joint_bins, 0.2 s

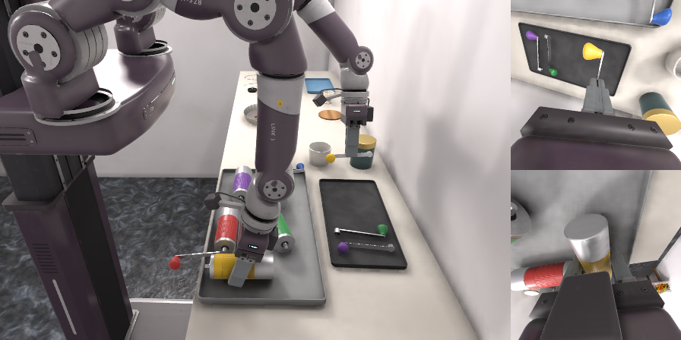R joints 5 57 32 92 -5 16 0, 312 -215 27, -31 0 -95, 2 -100 0, 50. L joints -3 63 21 52 24 44 -17, 581 103 122, 1 -28 -96, 4 96 -28, 1. Torso joints 836. Base. Camera 372 -751 576, -4 86 -51, 100 4 -1

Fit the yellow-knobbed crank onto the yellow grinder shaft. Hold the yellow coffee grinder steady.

128 106 127 145 133 133 123 108 119 80 151 168 128 113 86 0 128 128 128 128
